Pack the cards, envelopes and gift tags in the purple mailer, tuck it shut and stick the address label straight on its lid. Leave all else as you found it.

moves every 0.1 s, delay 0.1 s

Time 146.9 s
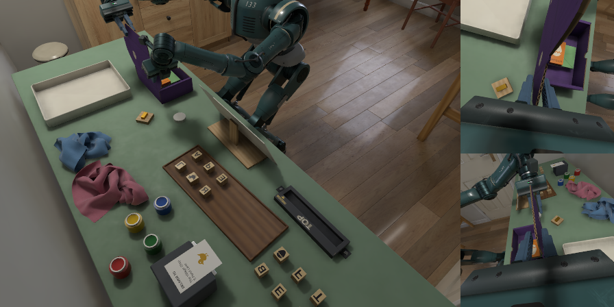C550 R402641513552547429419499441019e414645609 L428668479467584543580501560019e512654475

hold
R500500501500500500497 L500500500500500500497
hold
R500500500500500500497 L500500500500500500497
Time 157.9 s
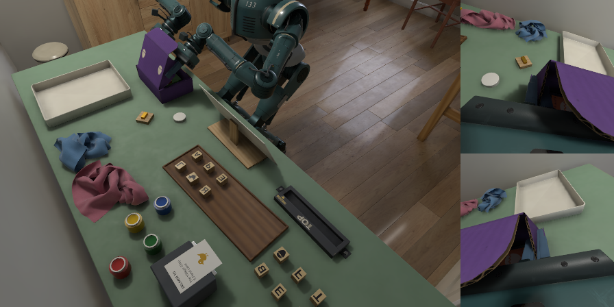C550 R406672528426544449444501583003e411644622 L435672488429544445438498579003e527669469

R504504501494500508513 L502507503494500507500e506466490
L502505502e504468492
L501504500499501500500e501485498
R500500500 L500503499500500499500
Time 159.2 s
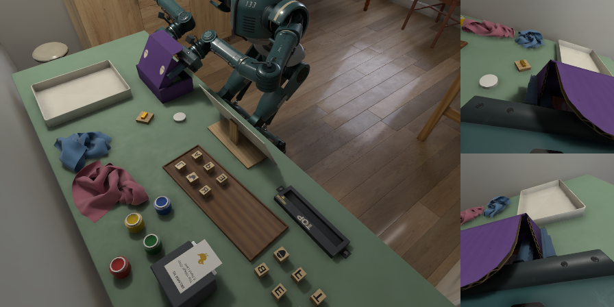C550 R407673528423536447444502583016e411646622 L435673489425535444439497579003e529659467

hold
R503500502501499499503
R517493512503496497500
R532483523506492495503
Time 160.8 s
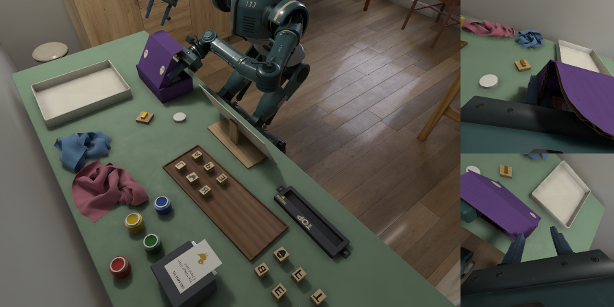C550 R421642535458581458411454501052e418618625 L435673489425535444439497579003e529659467

R513502459520478502500
R513503458520477501505
R513504457520477501500
R512503460519479501500
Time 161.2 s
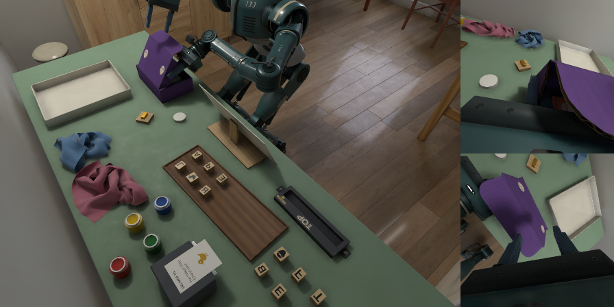C550 R427643518468591472419459459062e425615602 L435673489425535444439497579003e529659467

R507502475512487501500
R502501491
hold
hold
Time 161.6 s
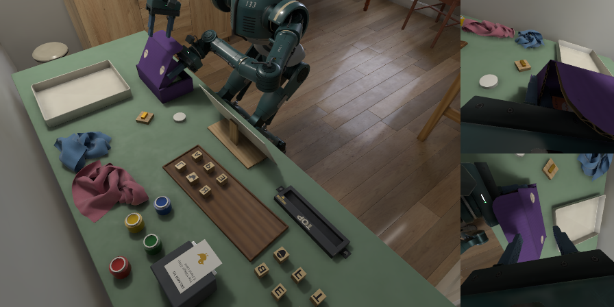C550 R429643511470593479425463445062e430614593 L435673489425535444439497579003e529659467

hold
hold
R501504501 L500503499500500499490
R503509503
R503512503
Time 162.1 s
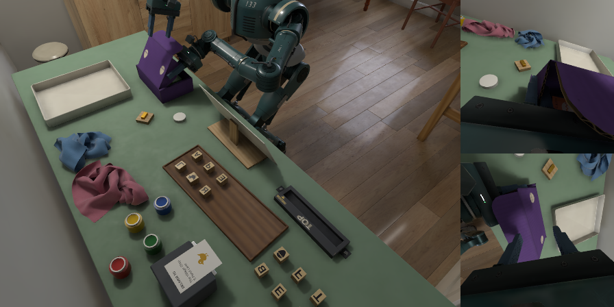C550 R429645512470593479424463446062e429615594 L435673489425535444439497579003e529659466

R503512503 L500503499500499499514
R503512503
R503512503
R502508502
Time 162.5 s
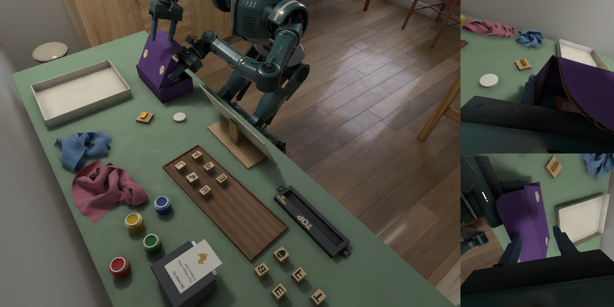C550 R430649513470593478424463446062e428617595 L435673489426536443439498579016e529659467

hold
hold
L502498502500501499500
R500501500 L516492513502505496503
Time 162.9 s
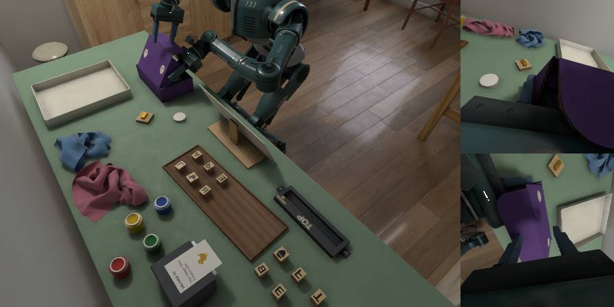C550 R431651513470593478424463446062e427617595 L435674489426536443439498579016e529659467

L532484522504509492500
L537478521505512489500
R500501501 L534476513505514488497
R503506502 L526473495504519486500
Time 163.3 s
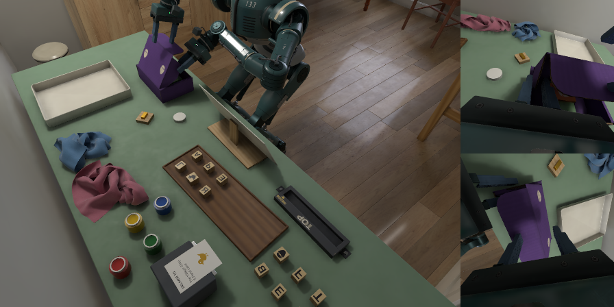C550 R431651513470593479424463446062e427617595 L446668496424545454448500585019e535655464

R506511504 L517470478504523485496
R508514505 L506471470505526487500
R508514505 L495477472504527490488
R507514505 L480487475502529493500
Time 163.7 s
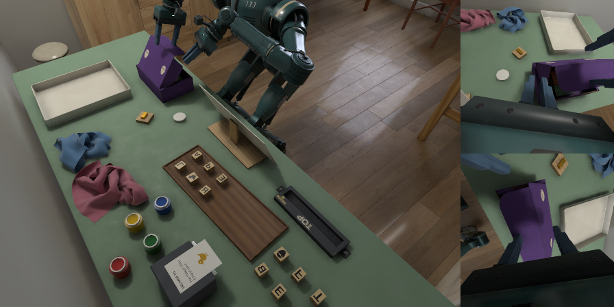C550 R433654515470593479425463446062e426619596 L453657490425563481477502597012e554647461

R507515505 L466496478501530494500
R507515505 L457503481500530495500
R506514504 L454507484499529496500
R503509502 L457513491497529496500
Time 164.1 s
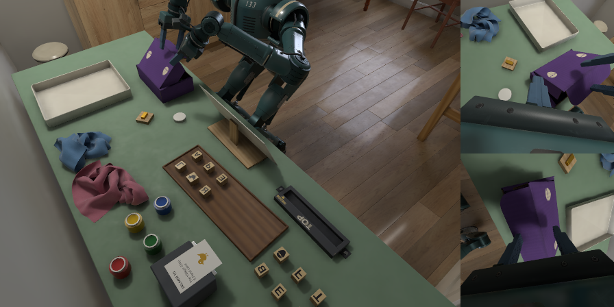C550 R436661517470593479425463446062e424621598 L439654479432571517524500597000e541648463

R501504501 L460520500496528495500
L464528512495528494500
L468534520493527493500
L471535523492525492500
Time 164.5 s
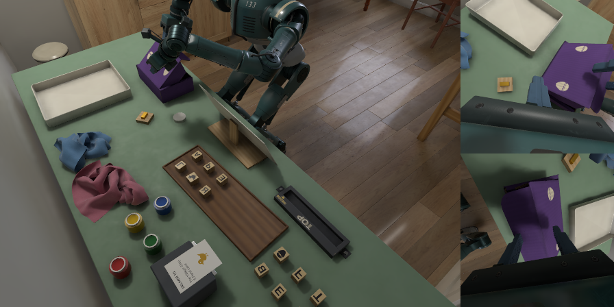C550 R437662518470593479424463446062e424621598 L424661480446576537557500582000e523648469

L473533521492523492500
L482523515494516495500
L493511507497507498500
hold
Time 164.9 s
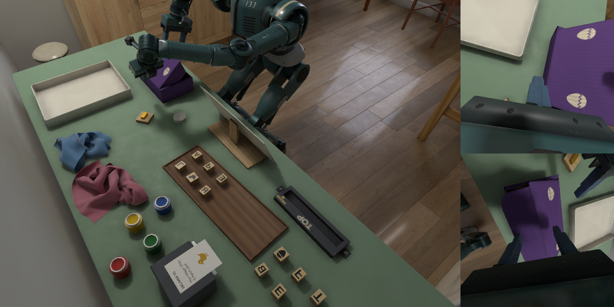C550 R437663518470593479424463446062e424621598 L413675489469585543581500559000e501646484

hold
hold
hold
L500500499
L499500499
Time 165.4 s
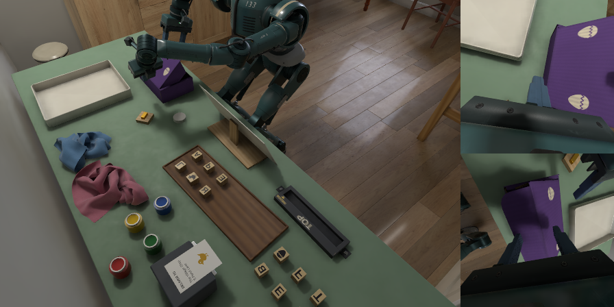C550 R437662518470593479424463446062e424621598 L413675488469585543581500559000e501646484

L499500499
hold
hold
L499511507
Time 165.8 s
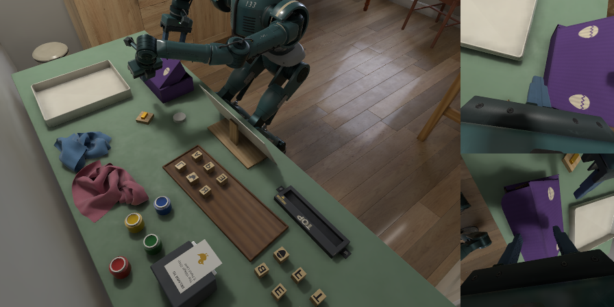C550 R437662518470593479424463446062e424621598 L413675488469585543581500559000e501646484

L497522513
L497526515
R499502500500500500497 L498522514
R499508499 L501516512
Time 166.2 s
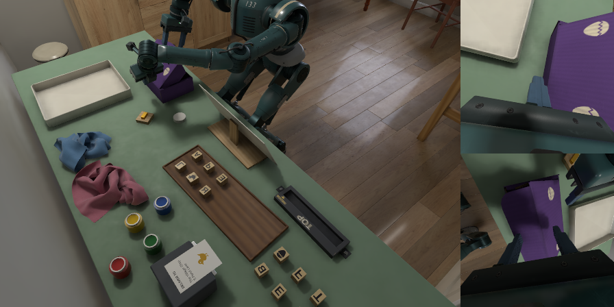C550 R437663518470593479424463446059e424621598 L412684494469585543581500559000e502652483

R498515498500500500492 L503509509
R497518497 L503504505
R495518497499499500490e498505500
R493517495 L501502502
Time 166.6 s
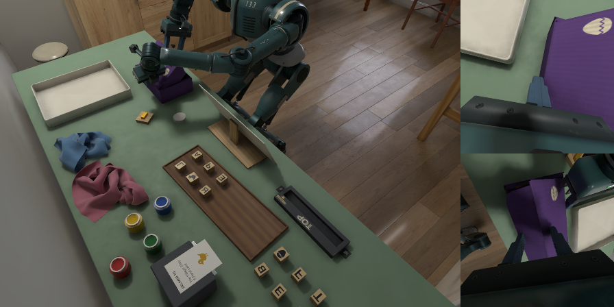C550 R436668517470593478425463446043e423624598 L413686496468585542580501560000e504654482

R490517494500500501500
R491512494
hold
hold
